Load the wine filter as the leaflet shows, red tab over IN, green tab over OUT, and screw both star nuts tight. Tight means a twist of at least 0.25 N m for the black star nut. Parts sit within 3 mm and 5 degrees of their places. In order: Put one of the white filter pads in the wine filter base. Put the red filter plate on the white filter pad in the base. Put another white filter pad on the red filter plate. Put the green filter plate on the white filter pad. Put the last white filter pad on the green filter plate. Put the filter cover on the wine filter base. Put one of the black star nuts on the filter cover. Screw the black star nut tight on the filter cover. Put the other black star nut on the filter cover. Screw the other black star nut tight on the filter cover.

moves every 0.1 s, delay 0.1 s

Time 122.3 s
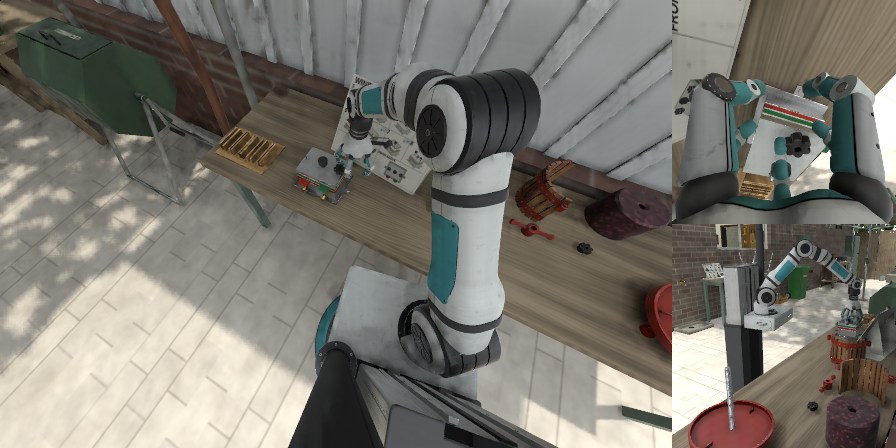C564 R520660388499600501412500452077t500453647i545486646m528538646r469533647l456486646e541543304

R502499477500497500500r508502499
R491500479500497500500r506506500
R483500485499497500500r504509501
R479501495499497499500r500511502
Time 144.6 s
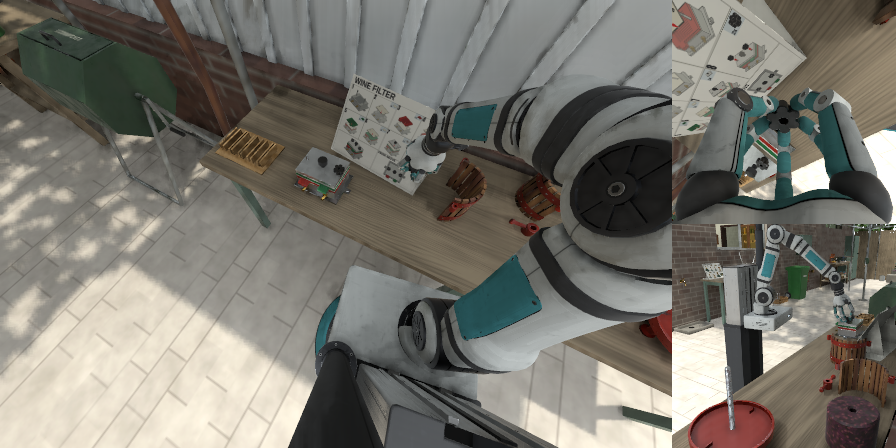C564 R563641372503594533432526432034t500476646i524492647m515521646r485521646l475492646e556524267

R448499518500485500500
R448499517500485500500
R448499517500485499500
R449499517500485499500
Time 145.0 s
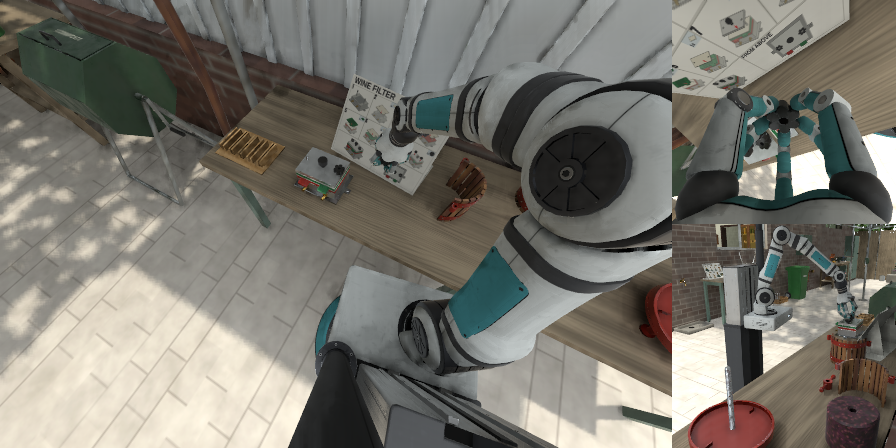C564 R541641380497594533449527419034t500476646i524492647m515521646r485521646l475492646e553526274

R449499518499485499500
R448498518497485499500
R448498518496485498500
R448499518495485497500
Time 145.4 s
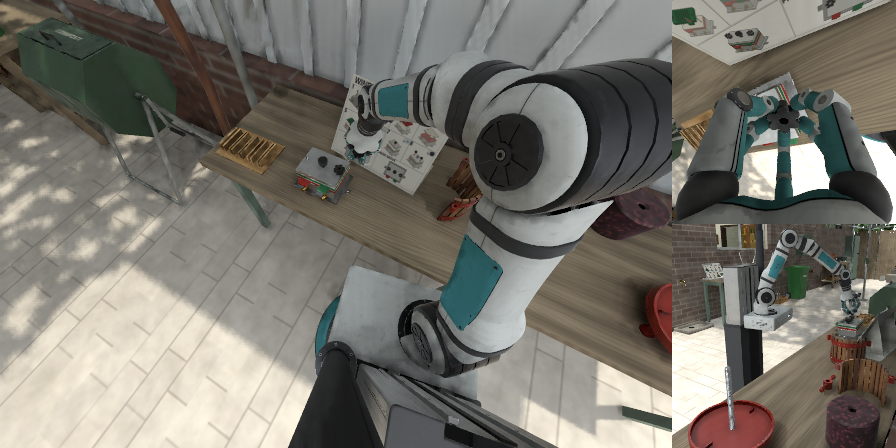C564 R518641388493596528469525408034t500476646i524492647m515521646r485521646l475492646e546530283

R449500517494485497500
R450501517494485497500
R451503517493485496500
R451506517492485496500t500511495i483509491m488484489l517508491
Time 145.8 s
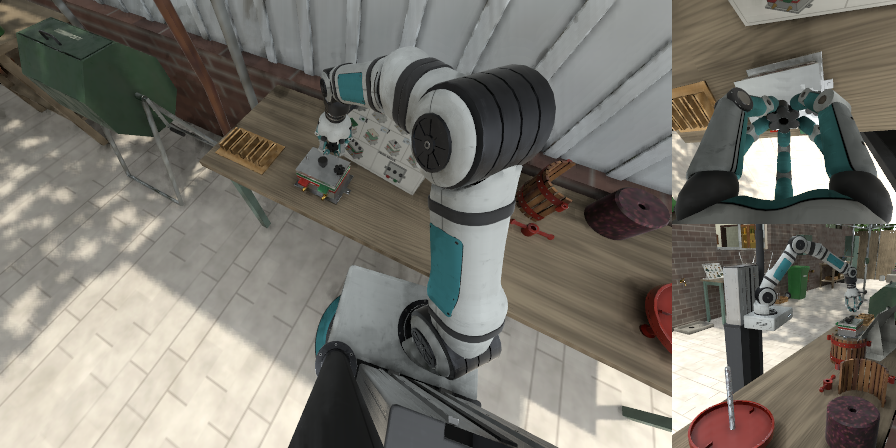C564 R494642396494599516494516401034t500476646i524492647m515521646r485521646l475492646e534541299

R453511516492485496500
R458514513492486496500
R475510507495491497500
R492503502
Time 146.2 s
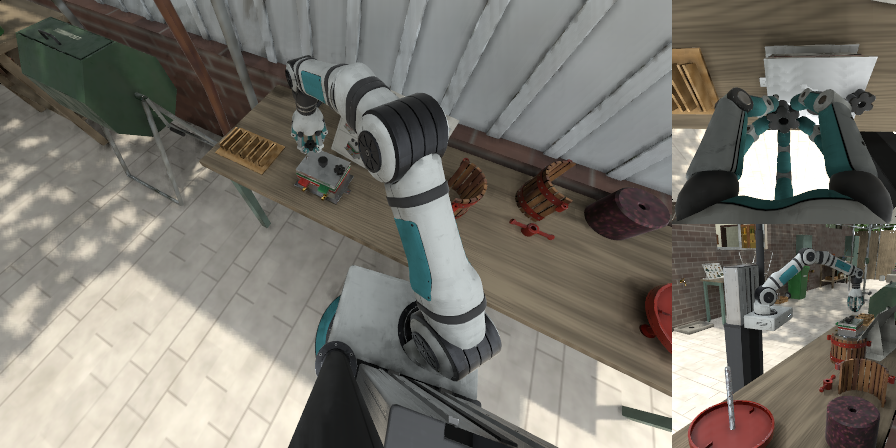C564 R478647401498600504513505401034t500476646i524493647m515521646r485521646l475492646e525554310

hold
hold
hold
hold
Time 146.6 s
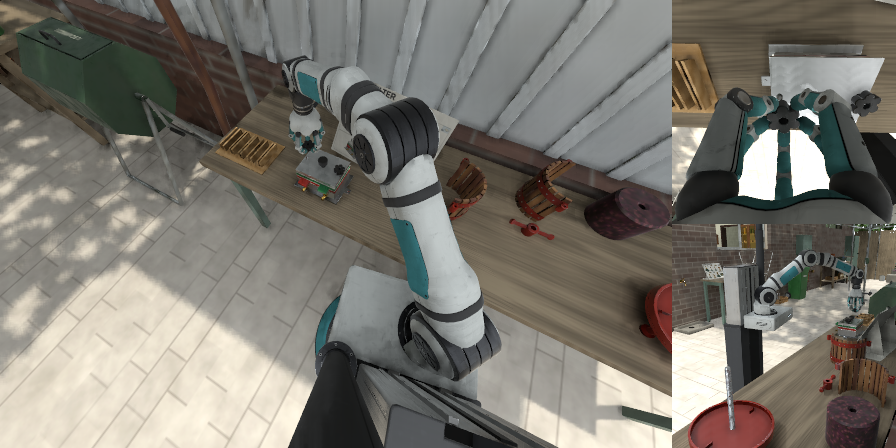C564 R477648402499600504514504401034t500476646i524493647m515521646r485521646l475492646e523557311

hold
R502498499
hold
R502499499
R501499499
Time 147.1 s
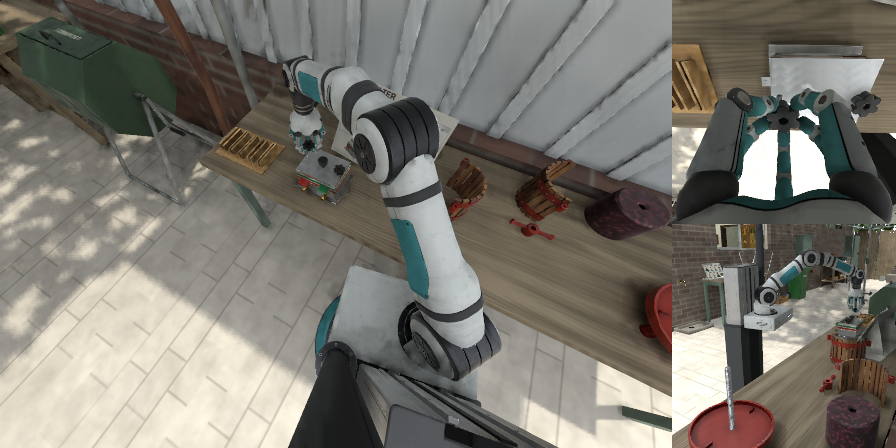C564 R477648402499600504514505401034t500476646i524493647m515521646r485521646l475492646e523557311

hold
R497505500499498499500
R492516502497495498500
R491518503497495498500
R495510501
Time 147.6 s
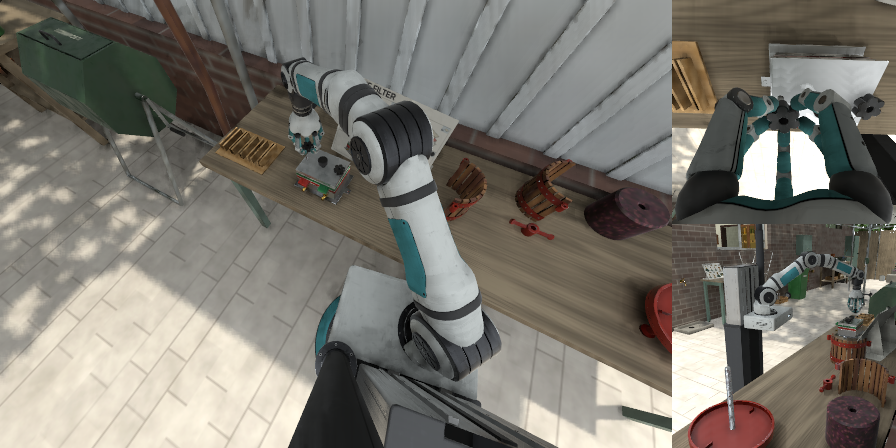C564 R476651403500600502517502401034t500476646i524493647m515521646r485521646l475492646e521561314

hold
hold
hold
hold
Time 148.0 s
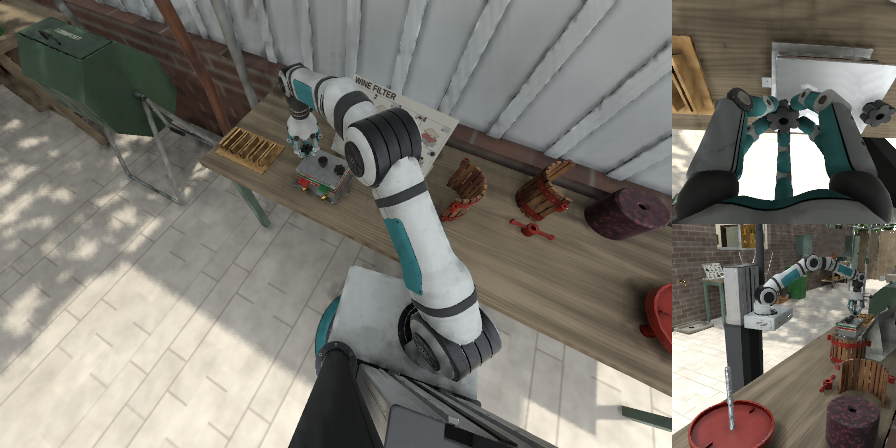C564 R474654403501600501519501402034t500476646i524493647m515521646r485521646l475492646e520564315

R500502496499500501500
R500505494
R501508495499500500500
R501509497
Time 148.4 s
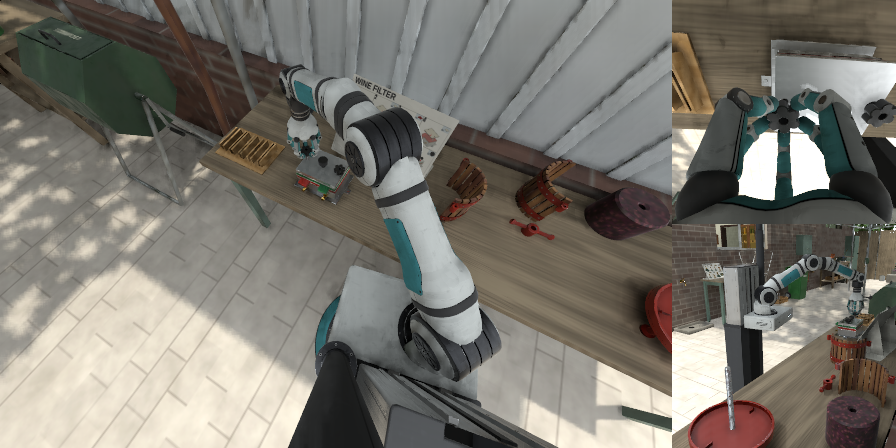C564 R474655402500600500519500402034t500476646i524493647m515521646r485521646l475492646e520564315

R500508499
R500506499
hold
hold
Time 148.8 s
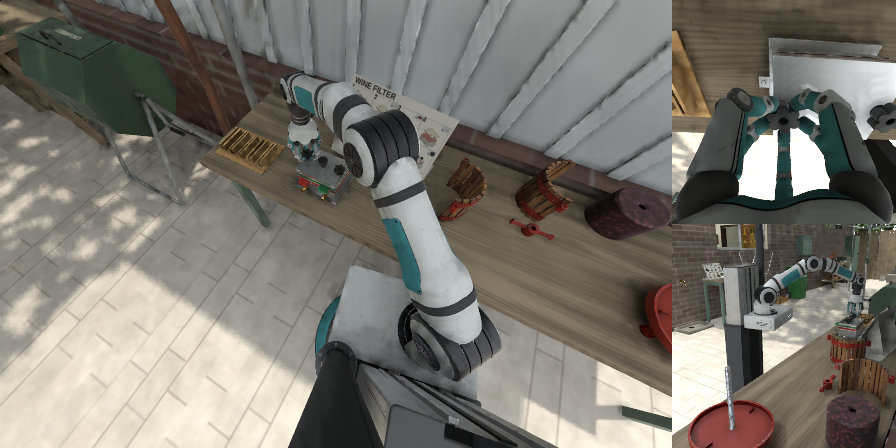C564 R474659402500600499519499402034t500476646i524493647m515521646r485521646l475493646e520565316

hold
R500499500500522501500
R500499500500544501500
R500500499500553500500
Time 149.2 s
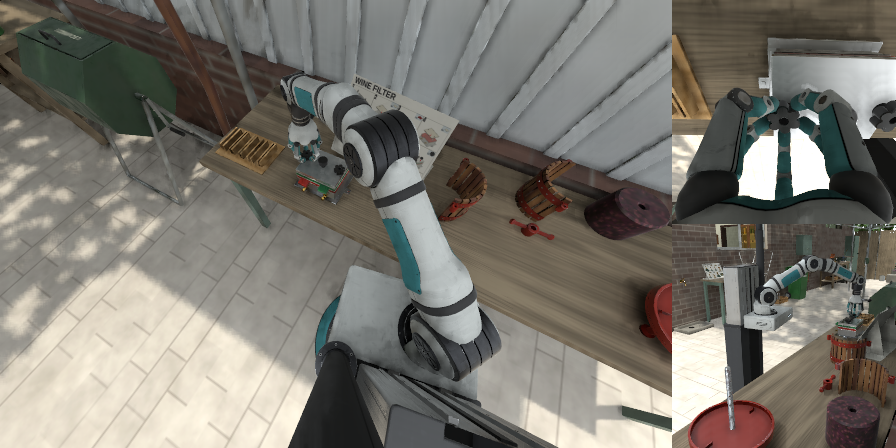C564 R474659402500600499508499400034t500477646i524493647m515521646r485521646l475493646e520565316

R500500499500553500500t500508496i485506493m489485491r510487492l514506493
R500500500500537500500t500503498i493503497m495494497r504494497l506503497
R499500500500516500500t500499500i500501500m500501500r499500500l499500500
Ri501500500r499500500
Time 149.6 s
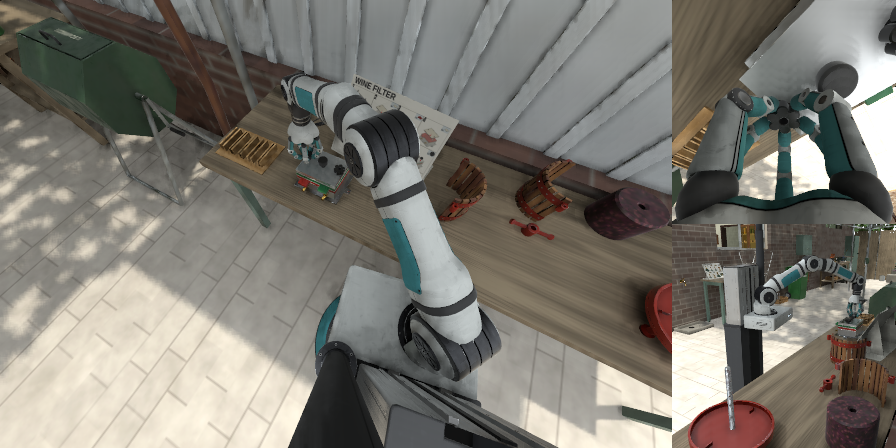C564 R474659402500600499441499419036t500476645i525493647m516522646r485522646l475493646e520566316

R498500500r499500500
R498499501t500499500i500500499m499500500r499500500l499500500
R497499501t500498500i501500499m500501499r499502500l497499500
R496499501t500493500i505498499m502504499r496505500l494498500
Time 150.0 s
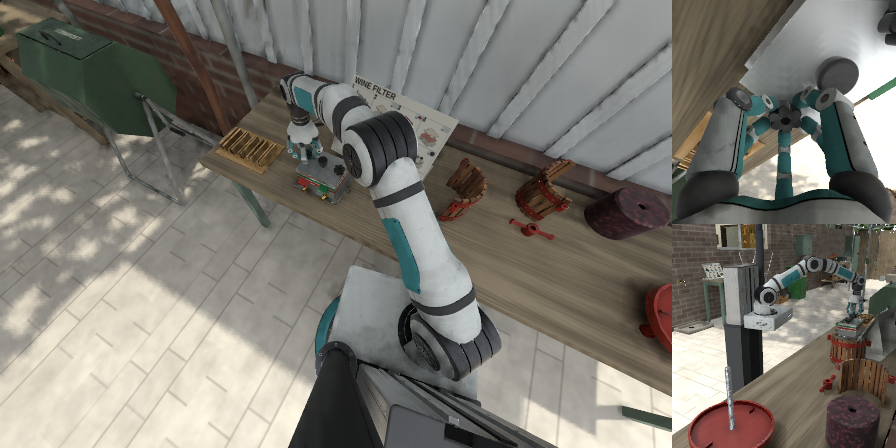C564 R474659402500600499441499420039t500475646i528492647m518524647r484523647l474493646e519566316

R496498501t500488500i508497499m504508499r494507500l491496500
R496498501t500486500i510495498m507511499r493509500l490496500
R496498501t500487500i512494498m507510500r493510500l489495500
R496498502t500489500i512495499m507508500r493510500l489496500
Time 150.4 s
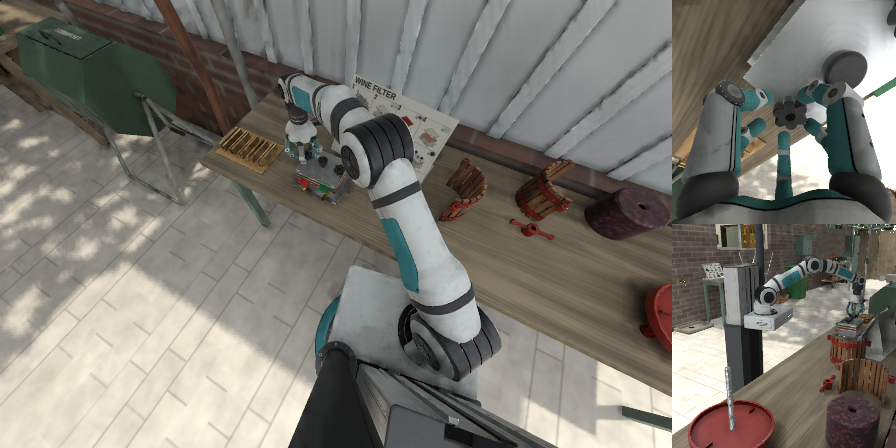C564 R472659403500600499441499420057t500464646i537489646m522531646r479529647l466490646e519568317

R496498502t500494501i506498501m503504501r495506500
R496497502t500497501i501500501
R496498500l498499500
R493498493
